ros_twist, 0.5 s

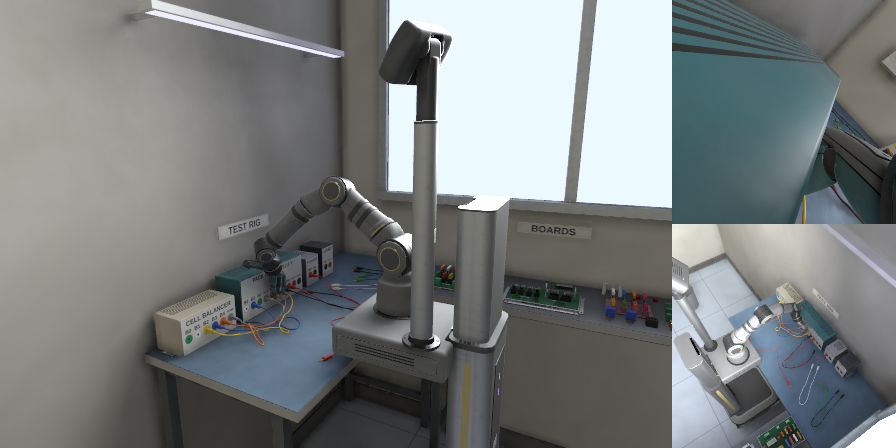R 542 -51 53, 6 6 -100, 10 -99 -5, 5, tips 14 31 104, 22 51 106, 4 47 106. Base. Camera -374 1068 625, 50 -84 -22, -86 -51 -2

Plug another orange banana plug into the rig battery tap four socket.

twist: {linear: {x: -0.012, y: 0.000, z: 0.020}, angular: {x: 0.00, y: 0.00, z: 0.00}}
gripper: {position: 0.011}
thumb: {thumb_x: -0.004, thumb_y: -0.060, thumb_z: 0.025}
index: {index_x: 0.010, index_y: 0.043, index_z: 0.014}
middle: {middle_x: 0.001, middle_y: 0.025, middle_z: 0.011}
cmd_vel: {linear: {x: 0.000, y: 0.000}, angular: {z: 0.000}}
